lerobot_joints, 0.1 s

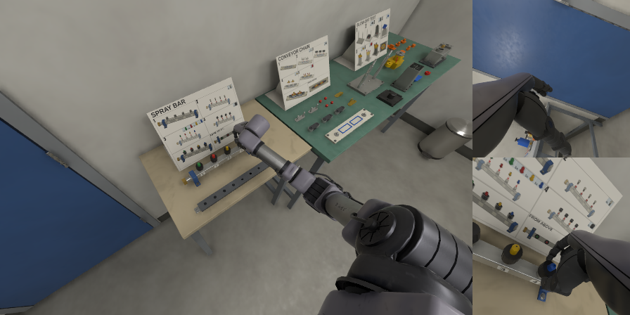R joints 12 32 86 15 -66 26, 532 -526 940, -1 -1 -100, 90 -44 0, 18, tips 14 23 124, 23 70 126, 5 43 72, -11 40 64, -27 38 57. L joints -10 24 110 154 41 -161, 502 376 929, 42 55 -73, -89 9 -45, 96, tips 15 12 123, 26 -105 124, 5 -106 125, -16 -106 122, -40 -102 103. Torso joints 554. Base. Head -53 56. Camera 203 -57 1655, 34 -44 -83, -80 -60 0
{"right_j1.pos": 12.0, "right_j2.pos": 31.8, "right_j3.pos": 86.2, "right_j4.pos": 15.2, "right_j5.pos": -65.5, "right_j6.pos": 25.9, "right_grip.pos": 19, "right_thumb_x.pos": 14.3, "right_thumb_y.pos": 23.5, "right_thumb_z.pos": 124.1, "right_index_x.pos": 22.5, "right_index_y.pos": 70.0, "right_index_z.pos": 125.7, "right_middle_x.pos": 5.0, "right_middle_y.pos": 43.1, "right_middle_z.pos": 72.1, "right_ring_x.pos": -11.3, "right_ring_y.pos": 40.1, "right_ring_z.pos": 64.1, "right_little_x.pos": -27.2, "right_little_y.pos": 38.3, "right_little_z.pos": 57.1, "left_j1.pos": -9.8, "left_j2.pos": 24.2, "left_j3.pos": 109.9, "left_j4.pos": 154.3, "left_j5.pos": 41.1, "left_j6.pos": -160.8, "left_grip.pos": 100, "left_thumb_x.pos": 15.0, "left_thumb_y.pos": 12.0, "left_thumb_z.pos": 123.1, "left_index_x.pos": 25.9, "left_index_y.pos": -105.4, "left_index_z.pos": 124.4, "left_middle_x.pos": 5.0, "left_middle_y.pos": -106.2, "left_middle_z.pos": 125.3, "left_ring_x.pos": -16.1, "left_ring_y.pos": -106.3, "left_ring_z.pos": 121.7, "left_little_x.pos": -39.7, "left_little_y.pos": -102.0, "left_little_z.pos": 103.2, "t1.pos": 553.7, "forward.pos": 0.0, "left.pos": 0.0, "turn_left.pos": 0.0, "pan.pos": -52.9, "tilt.pos": 56.1}

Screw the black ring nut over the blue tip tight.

{"right_j1.pos": 12.2, "right_j2.pos": 38.6, "right_j3.pos": 84.3, "right_j4.pos": 39.7, "right_j5.pos": -61.1, "right_j6.pos": -3.1, "right_grip.pos": 19, "right_thumb_x.pos": 14.4, "right_thumb_y.pos": 23.5, "right_thumb_z.pos": 124.1, "right_index_x.pos": 22.4, "right_index_y.pos": 69.1, "right_index_z.pos": 125.7, "right_middle_x.pos": 5.0, "right_middle_y.pos": 43.5, "right_middle_z.pos": 74.0, "right_ring_x.pos": -11.4, "right_ring_y.pos": 40.4, "right_ring_z.pos": 65.5, "right_little_x.pos": -27.4, "right_little_y.pos": 37.7, "right_little_z.pos": 59.3, "left_j1.pos": -9.8, "left_j2.pos": 24.1, "left_j3.pos": 109.9, "left_j4.pos": 154.1, "left_j5.pos": 41.1, "left_j6.pos": -160.8, "left_grip.pos": 100, "left_thumb_x.pos": 15.0, "left_thumb_y.pos": 12.0, "left_thumb_z.pos": 123.1, "left_index_x.pos": 25.9, "left_index_y.pos": -105.4, "left_index_z.pos": 124.4, "left_middle_x.pos": 5.0, "left_middle_y.pos": -106.2, "left_middle_z.pos": 125.3, "left_ring_x.pos": -16.1, "left_ring_y.pos": -106.3, "left_ring_z.pos": 121.7, "left_little_x.pos": -39.7, "left_little_y.pos": -102.0, "left_little_z.pos": 103.2, "t1.pos": 553.7, "forward.pos": 0.0, "left.pos": 0.0, "turn_left.pos": 0.0, "pan.pos": -52.9, "tilt.pos": 56.1}
